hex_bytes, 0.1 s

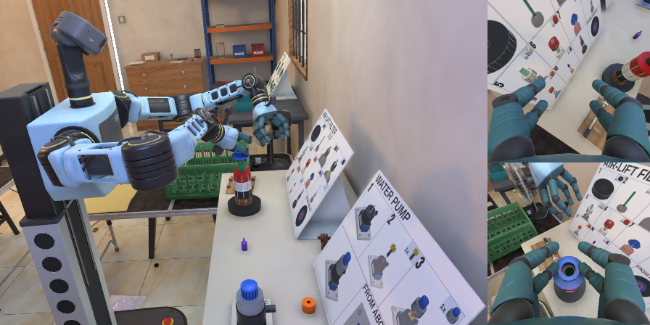R -36 427 1107, 48 56 67, 81 1 -59, 26, tips 19 -21 131, 19 21 131, -19 22 131, -19 -22 131. L 81 467 1265, 30 79 -53, -87 0 -50, 66, tips 18 41 131, 19 -41 131, -19 -41 131, -19 41 131. Base. Camera 1451, -3 40 92, 100 7 0

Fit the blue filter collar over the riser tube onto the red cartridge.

7ED80380F800800800C3B800800800800800800800800800800800800800800800800800800670800800800800800800800800800800800800800800800
